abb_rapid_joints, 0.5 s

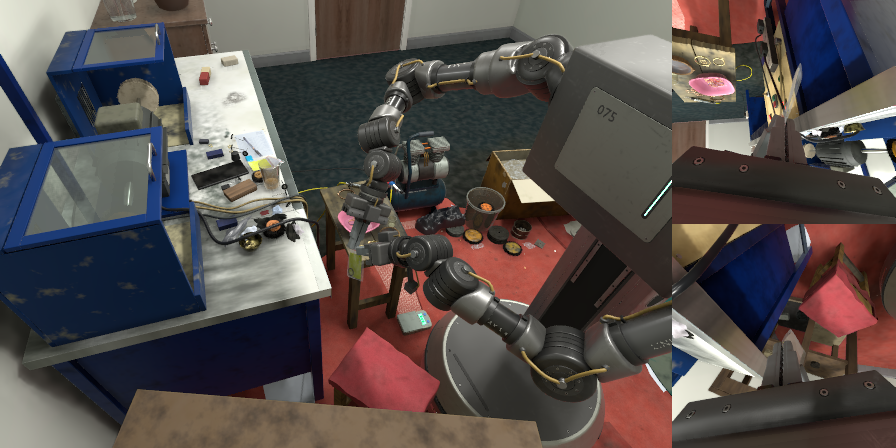R joints 36 62 -59 121 -43 -31 35, 475 -278 707, 48 37 -80, -88 20 -44, 2. L joints 27 -9 -54 86 -28 -51 4, 467 -240 720, 37 -70 -60, 92 19 34, 2. Torso joints 623. Camera 744 327 1456, -24 -66 -72, -94 34 0
T_ROB_R: MoveAbsJ [36.1,61.6,-58.9,120.6,-42.6,-30.7,34.9], vmax, fine, tool0;
T_ROB_R: g_MoveTo 1.5;
T_ROB_L: MoveAbsJ [27.1,-9.5,-53.7,85.8,-28.1,-50.8,4.5], vmax, fine, tool0;
T_ROB_L: g_MoveTo 1.6;
Set_torso [622.6];

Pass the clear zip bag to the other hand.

T_ROB_R: MoveAbsJ [36.1,61.6,-58.8,120.5,-42.6,-30.6,34.9], vmax, fine, tool0;
T_ROB_R: g_MoveTo 30.5;
T_ROB_L: g_MoveTo 0.2;
